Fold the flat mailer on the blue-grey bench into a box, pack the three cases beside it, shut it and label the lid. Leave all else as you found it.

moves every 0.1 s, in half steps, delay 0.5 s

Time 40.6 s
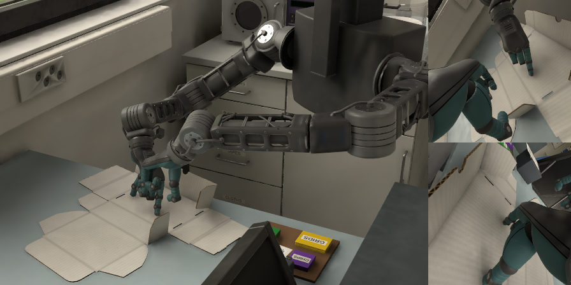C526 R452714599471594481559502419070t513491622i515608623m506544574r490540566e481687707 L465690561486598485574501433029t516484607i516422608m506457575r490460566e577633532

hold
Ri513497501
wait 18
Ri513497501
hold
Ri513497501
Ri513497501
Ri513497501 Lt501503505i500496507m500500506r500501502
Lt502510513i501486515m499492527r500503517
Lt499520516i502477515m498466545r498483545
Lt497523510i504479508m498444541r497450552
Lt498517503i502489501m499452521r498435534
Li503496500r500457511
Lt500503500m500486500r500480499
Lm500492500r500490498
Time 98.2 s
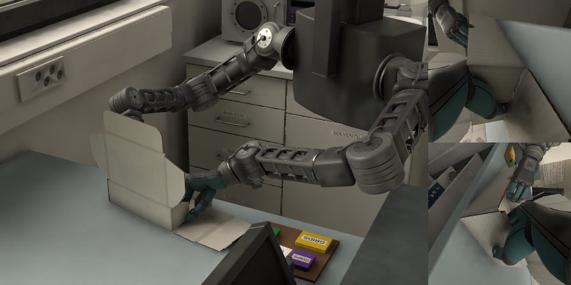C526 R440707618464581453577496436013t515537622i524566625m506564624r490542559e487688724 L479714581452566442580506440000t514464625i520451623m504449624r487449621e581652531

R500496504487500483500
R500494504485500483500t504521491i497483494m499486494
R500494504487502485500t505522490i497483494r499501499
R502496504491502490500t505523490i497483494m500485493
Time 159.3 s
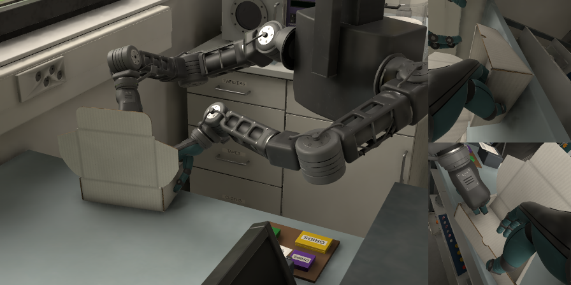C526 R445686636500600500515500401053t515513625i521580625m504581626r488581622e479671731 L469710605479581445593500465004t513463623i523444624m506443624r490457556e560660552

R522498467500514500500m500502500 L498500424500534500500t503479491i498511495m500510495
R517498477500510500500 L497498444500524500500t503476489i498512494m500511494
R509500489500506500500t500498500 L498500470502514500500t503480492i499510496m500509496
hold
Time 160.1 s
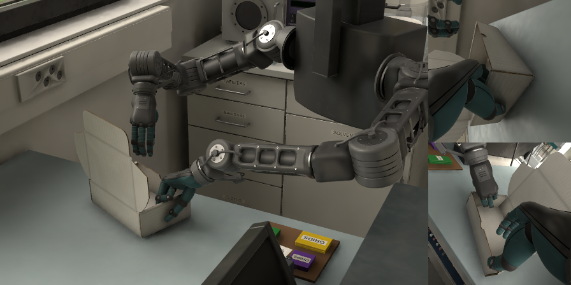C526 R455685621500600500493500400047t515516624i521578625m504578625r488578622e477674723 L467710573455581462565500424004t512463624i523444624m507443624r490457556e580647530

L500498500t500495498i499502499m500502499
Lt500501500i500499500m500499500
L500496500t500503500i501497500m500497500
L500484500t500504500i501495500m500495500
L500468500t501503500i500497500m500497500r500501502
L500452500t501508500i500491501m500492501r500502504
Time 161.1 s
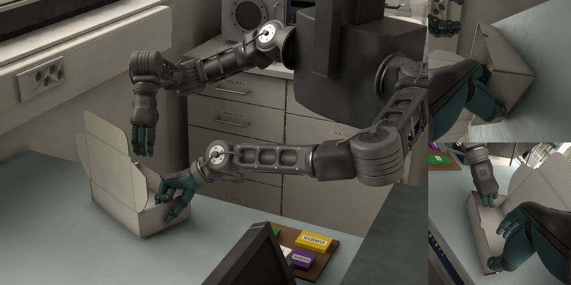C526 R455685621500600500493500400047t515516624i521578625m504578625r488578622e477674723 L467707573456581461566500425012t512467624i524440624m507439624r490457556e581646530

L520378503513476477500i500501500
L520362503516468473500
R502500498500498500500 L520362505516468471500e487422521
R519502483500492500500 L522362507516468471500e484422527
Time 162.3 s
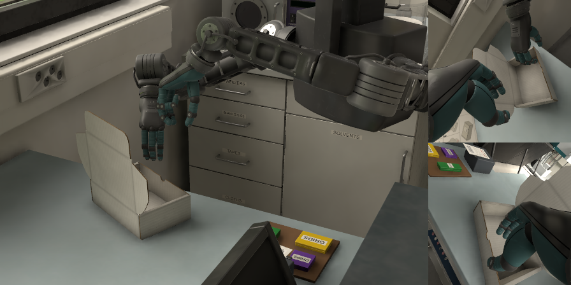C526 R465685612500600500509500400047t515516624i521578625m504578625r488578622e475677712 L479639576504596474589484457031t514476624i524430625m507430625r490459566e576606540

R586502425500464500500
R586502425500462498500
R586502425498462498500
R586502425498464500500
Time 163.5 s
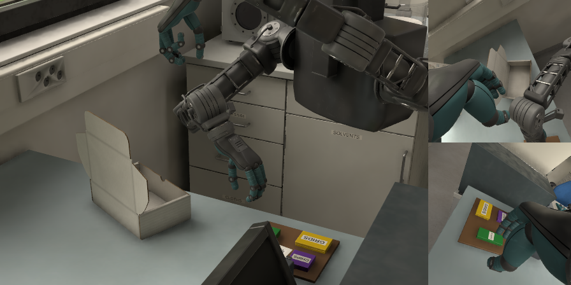C526 R523687561500600500582500443047t515516624i521578625m504578625r488578622e488675652 L484610580532595492592467477031t514476624i524430625m507430625r490459566e568594555

hold
hold
hold
R500500500
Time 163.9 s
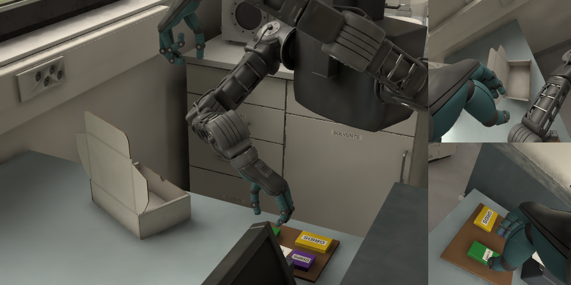C526 R530699555500600501587500451047t515516624i521578625m504578625r488578622e494678648 L484610580532595492592467477031t514476624i524430625m507430625r490459566e568594555

hold
L500498500
hold
L500498500
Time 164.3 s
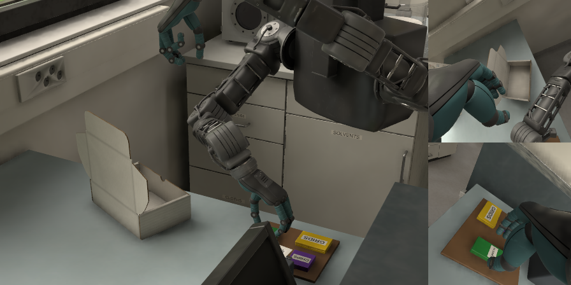C526 R530703555501600500588499452047t515516624i521578625m504578625r488578622e495679649 L484610580532595492592467477031t514476624i524430625m507430625r490459566e568594555

hold
hold
hold
Lt500504501i500495501m499498501r500501501
Lt500515502i499483502m499489502r500502514
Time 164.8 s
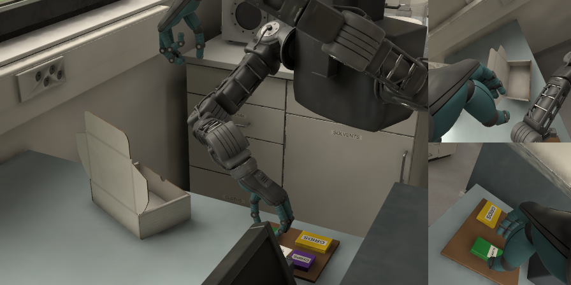C526 R530703555501600500588499452047t515516624i521578625m504578625r488578622e495679649 L484610580532595492592467477031t514476624i524430625m507430625r490459566e568594555

Lt501525501i498475501m499478502r498488541
Lt501528499i497471498m498472501r497456553
Lt501522497m498478499r497439539
Lm499485498r500452514
Lr501475500
Li500499500m500497499r500488498
hold
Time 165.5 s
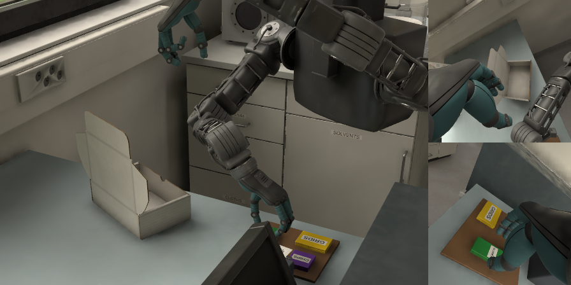C526 R530703555501600500588499452047t515516624i521578625m504578625r488578622e495679649 L484610580532595492592467477069t515495626i523409627m506413627r489457597e568594555

Lr500496499
hold
R500506500
R498520500
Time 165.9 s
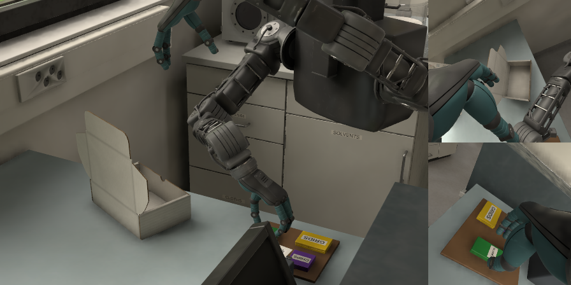C526 R530703555501600500588499452047t515516624i521578625m504578625r488578622e495679649 L484610580532595492592467477096t515512623i521394624m504394625r488397623e568594555

R498534500
R498538500500498500500
R500530498
R500516498
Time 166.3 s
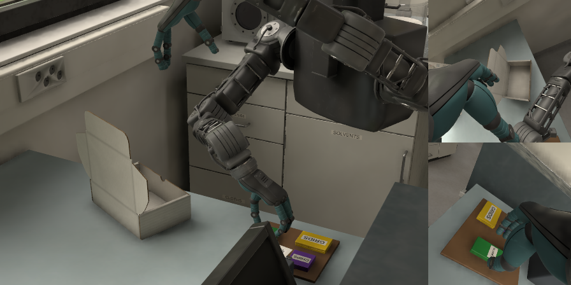C526 R530703555501600500588499452047t515516624i521578625m504578625r488578622e495679649 L484610580532595492592467477096t515512623i521394624m504394625r488393622e568594555

hold
hold
Rt500505500i500495500m500495500r500495500
hold
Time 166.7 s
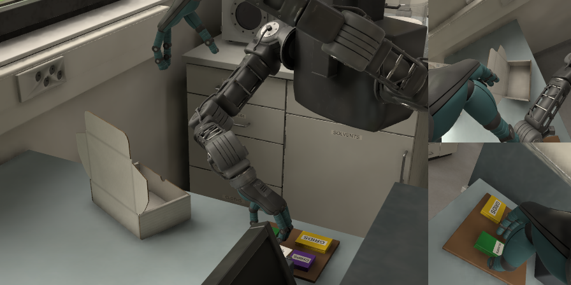C526 R529710555501600500588499452047t515516624i521578625m504578625r488578622e496681650 L484610580532595492592467477096t515512623i521394624m504394625r488393622e568594555

Rt500505500i500495500m500495500r500495500
Rt500504500i500495500m500495500r500495500
Rt500504500i500495500m500495500r500495500
Rt500504500i500495500m500495500r500495500
Rt500504500i500495500m500495500r500494500
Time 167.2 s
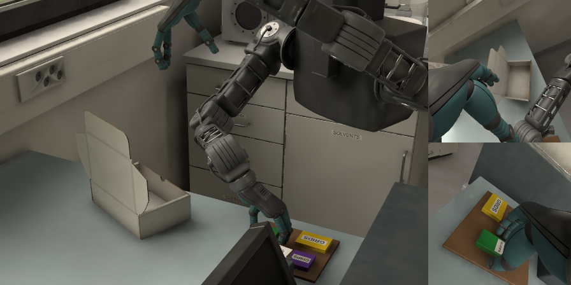C526 R529711555501600500588499452042t515518624i521575625m504575625r488576622e496681650 L484610580532595492592467477096t515512623i521394624m504394625r488393622e568594555

Rt500499500i501500500m500495500r500494500
Rt500504499i500498499m500500499
Rt500511498i500496499m500500499r500498499
Rt500516496i499493498m500499499r500498499
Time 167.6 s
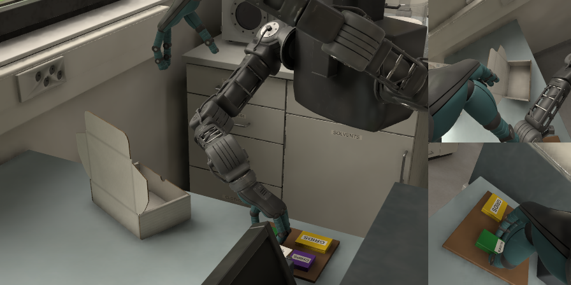C526 R529711555501600500588499452031t515523624i521569625m504569625r488569622e496681650 L484610580532595492592467477096t515512623i521394624m504394625r488393622e568594555

Rt500514497
Ri500492498m500496499r500498499
hold
hold
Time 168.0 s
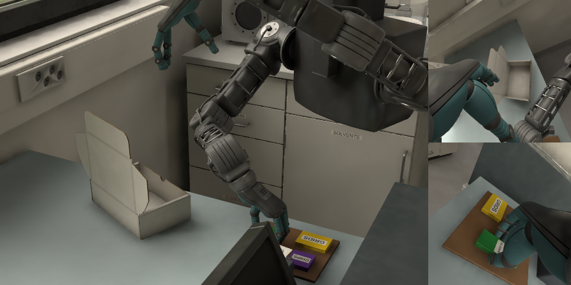C526 R529711555501600500588499453030t516523624i521567625m504567625r488565622e496681650 L484610580532595492592467477096t515512623i521394624m504394625r488393622e568594555

R500474500
R500446500
R498416500
R492400502
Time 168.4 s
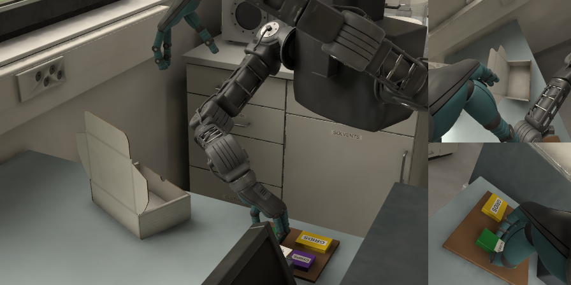C526 R529711555501600500588499452028t516525624i521568625m504567625r487565622e496681650 L484610580532595492592467477096t515512623i521394624m504394625r488393622e568594555

R471406512500504500500
R445426525502508500500
R418458539502512500500
R404484544500514500500
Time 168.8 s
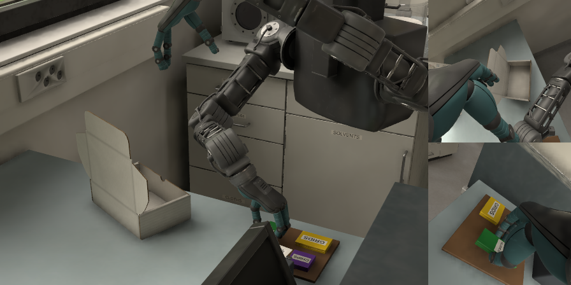C526 R529703555501600500588499453027t516525624i521567625m504567625r487565622e494678648 L484610580532595492592467477096t515512623i521394624m504394625r488393622e568594555

R401498548500514500500t499513497r501499500e455498561
R401500548500514500500e448482565
R398498546500514500500e452478565
R396500546502514500500
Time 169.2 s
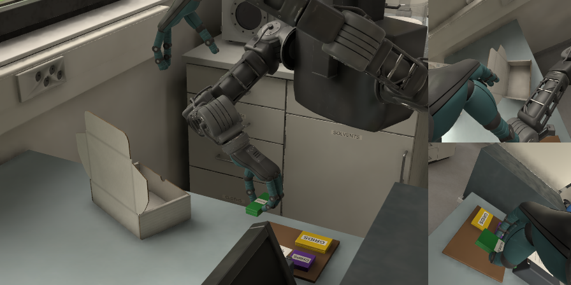C526 R521685559500600500586500449027t516525624i521567625m504567625r487565622e488672651 L484610580532595492592467477096t515512623i521394624m504394625r488393622e568594555

R400500546502514500500
R400500546500514500500
R401498548500514500500
R399500548502514502500
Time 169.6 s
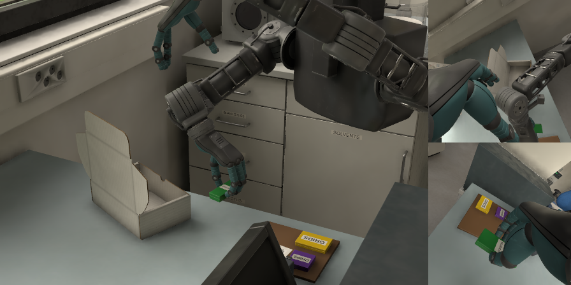C526 R499684569500600499580499440027t515525624i521567625m504567625r488566622e478670664 L484610580532595492592467477096t515512623i521394624m504394625r488393622e568594555

R398500546500514502500
R404504544500514500500
R422528537500512500500
R445558527500508500500
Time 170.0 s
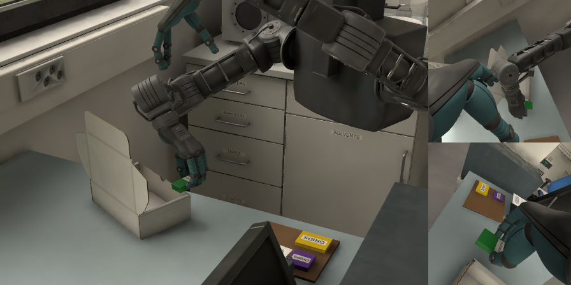C526 R478684579501600500573499432027t515525624i521567625m504567625r488566622e473669675 L484610580532595492592467477096t515512623i521394624m504394625r488393622e568594555

R473588514
R494600504
R502590500
R502568498
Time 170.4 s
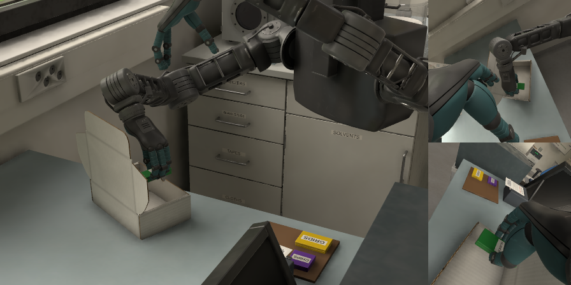C526 R457684589501600500566499425027t515525624i521567625m504567625r488566622e471667682 L484610580532595492592467477096t515512623i521394624m504394625r488393622e568594555

R500542500
R500524500
R500512500
R500508498
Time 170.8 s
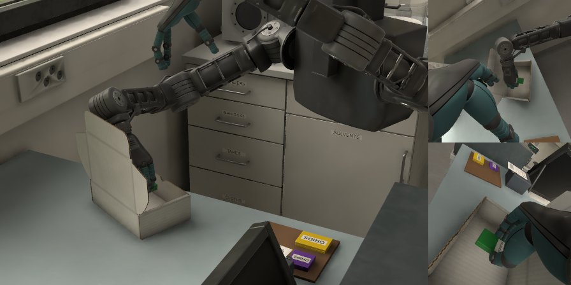C526 R452703592501600500564499423027t515525624i521567625m504567625r488566622e473674685 L484610580532595492592467477096t515512623i521394624m504394625r488393622e568594555

hold
R500502500
hold
hold
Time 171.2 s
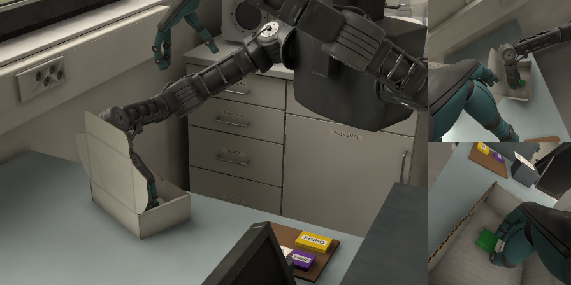C526 R452712592501600500564499423027t515525624i521567625m504567625r488566622e475676685 L484610580532595492592467477096t515512623i521394624m504394625r488393622e568594555

Rt499506499i500496500m500498500r500499500
Rt500499500i500499500m500499500r500499500
Rt500498500i500502500m500502500r500502500
Rt500496500i500504500m500505500r500505500
Rt500495500i500507500m500508500r500510500
Rt500496500m500506500r500508500
Rt500498500
Rr500501500
R500490500
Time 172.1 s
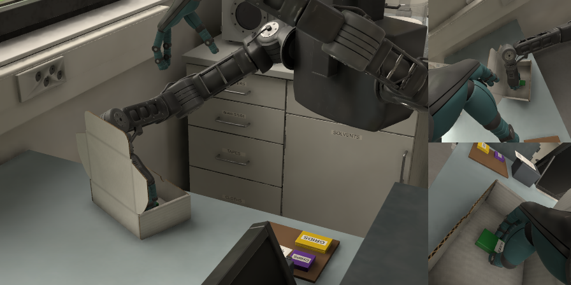C526 R452712591500600500564499423031t515522624i521569625m504568625r488567622e475677685 L484610580532595492592467477096t515512623i521394624m504394625r488393622e568594555

R500470500t500501500
R500452500t500489500i500512500m500512500r500511500
R500444500t500488500i500513500m500513500r500512500
R502432498500502500500
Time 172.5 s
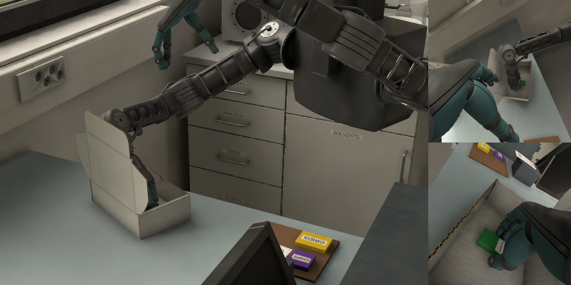C526 R452712591501600500564499423042t515518624i521575625m504575625r488576622e475677685 L484610580532595492592467477096t515512623i521394624m504394625r488393622e568594555

R506412496t500495500
R529418488500510500500t500498500
R565448474502522500500
R594480467502530500500
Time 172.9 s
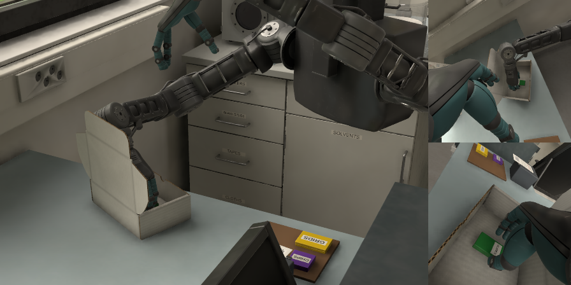C526 R452705591500600500564499423053t515513625i521581626m504581625r488582622e473674685 L484610580532595492592467477096t515512623i521394624m504394625r488393622e568594555

R604496462500532500500
R604500462500532500500
R602500462500532500500
R602500462498532500500
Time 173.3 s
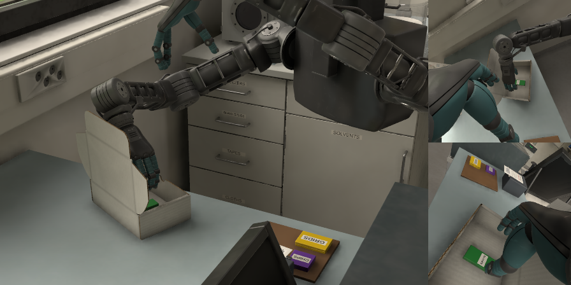C526 R456688589500600500560500420067t515506624i521588625m504588625r488588622e472671684 L484609580531595492592468477096t515512623i521394624m504394625r488393622e568594555

R602500460498532498500
R602498462500534498500
R602498460500534500500
R602498460500532500500
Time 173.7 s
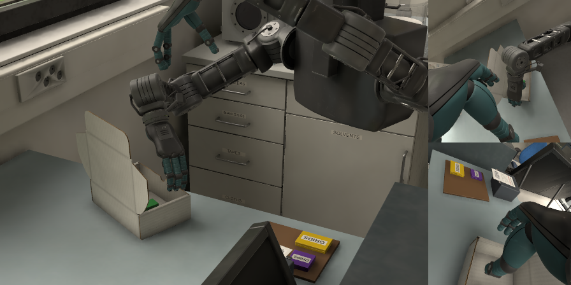C526 R481687580499600501536501407067t515506624i521588625m504588625r488588622e475676683 L484610580532595492592467477096t515512623i521394624m504394625r488393622e568594555

R604498462500532500500
R602500462500534500500
R602500462500534500500
R602500462500532500500
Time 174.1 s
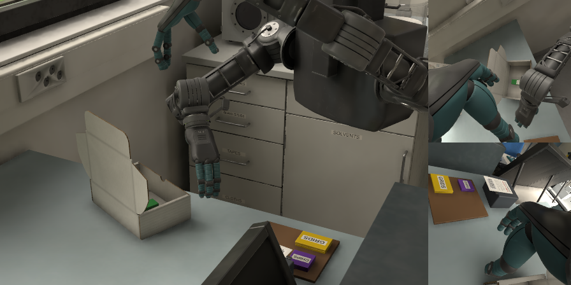C526 R500687573500600500515500401067t515506624i521588625m504588625r488588622e479679674 L484610580532595492592467477096t515512623i521394624m504394625r488393622e568594555

R602498460500532500500e556488421
R602498460500532500500e547464419
R602500462498532500500e539440420
R590520467498530500500e532434432
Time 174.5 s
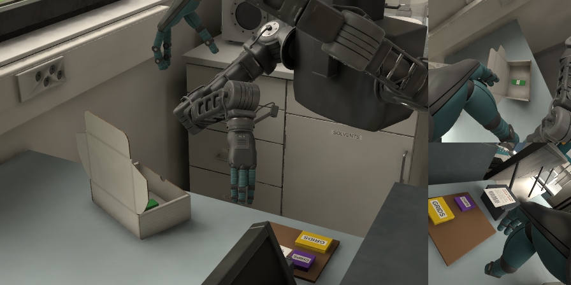C526 R522687565500600500491500400067t515506624i521588625m504588625r488588622e488680658 L484610580532595492592467477096t515512623i521394624m504394625r488393622e568594555

R571552474500524500500e523446453
R543570485500514498500e508458473
R518568495e492470492
R502548500e488476499
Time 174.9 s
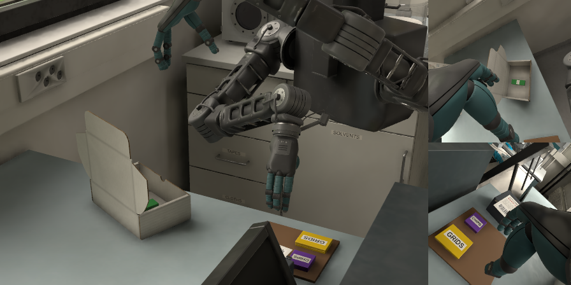C526 R544687556500600500467500406067t515506624i521588625m504588625r488588622e498673641 L484610580532595492592467477096t515512623i521394624m504394625r488393622e568594555

R498524500
R500504498500500500500
R500500500
hold
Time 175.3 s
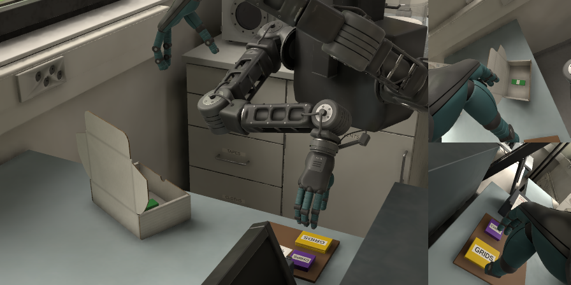C526 R557698551500600500454500411067t515506624i521588625m504588625r488588622e501663634 L484610580532595492592467477096t515512623i521394624m504394625r488393622e568594555

R498508500
R496522500
R496534502500502500500
R494538502
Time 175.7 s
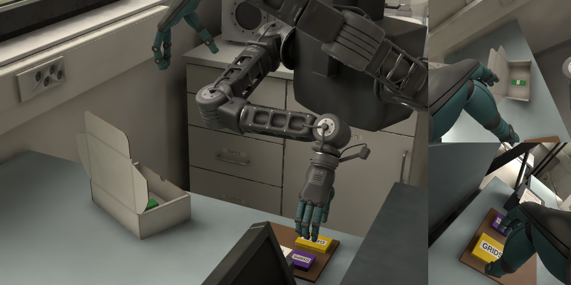C526 R557703551500600500454500411067t515506624i521588625m504588625r488588622e500662634 L484610580532595492592467477096t515512623i521394624m504394625r488393622e568594555

R496530502
hold
hold
Rt500505500i500495500m500495500r500496500
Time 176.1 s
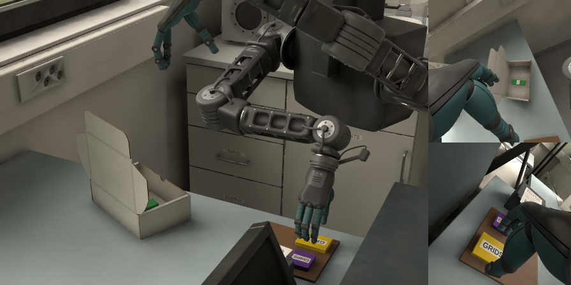C526 R557706551500600500453500411067t515506624i521588625m504588625r488588622e500664635 L484610580532595492592467477096t515512623i521394624m504394625r488393622e568594555

hold
R500500500t500505500i500495500m500495500r500496499
Rt500504500i500495500m500495500r500496500
Rt500504500i500495500m500495500r500495500
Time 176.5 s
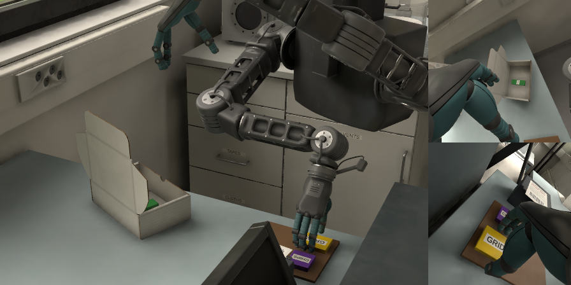C526 R556711551500600500453500412067t515506624i521588625m504588625r488588622e500666636 L484610580532595492592467477096t515512623i521394624m504394625r488393622e568594555

Rt500504500i500495500m500495500r500495500
Rt500504500i500495500m500495500r500495500
Rt500499500i500495500m500499500r500495500
Rt500504500i500498500r499495500
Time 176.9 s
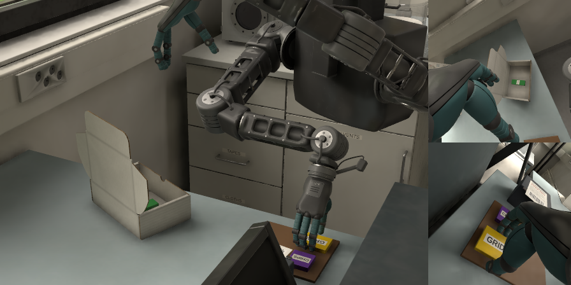C526 R556711551500600500453500412057t515511624i521582625m504582625r488583622e500665636 L484610580532595492592467477096t515512623i521394624m504394625r488393622e568594555

Rt500510499i500497499m500499499
Rt501515498i500495499m500497499
hold
Rt500514498i499492499m500496500r501497499
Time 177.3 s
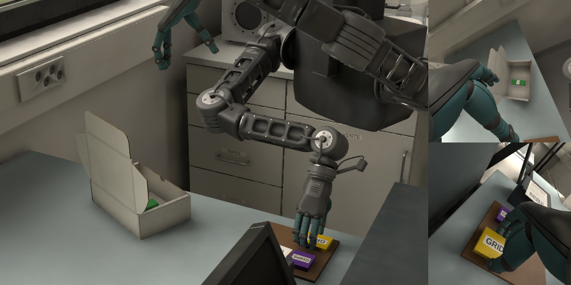C526 R556711551500600500453500412049t515513625i521577626m504577625r488577622e500666636 L484610580532595492592467477096t515512623i521394624m504394625r488393622e568594555

hold
hold
R500474500i500492499m501496499r500499500
R500446500e496474492
